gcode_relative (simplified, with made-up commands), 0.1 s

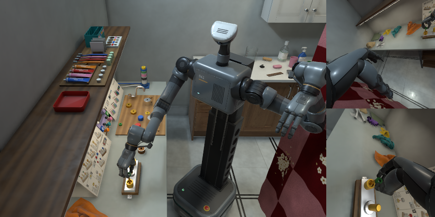R 667 -94 140, 0 0 -100, 98 21 0, 16, tips 17 29 123, 25 62 124, 6 61 124, -14 43 56. L 267 442 545, 0 0 -100, -100 0 0, 96, tips 17 13 122, 29 -106 123, 6 -107 125, -18 -107 121. Base. Camera 1125 593 1158, -58 -56 -60, -69 72 0

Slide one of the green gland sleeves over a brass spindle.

T1 G91 G1 X0.8 Y0.2 Z-0.1 A0.2 B0.3 C-0.3 S1.3
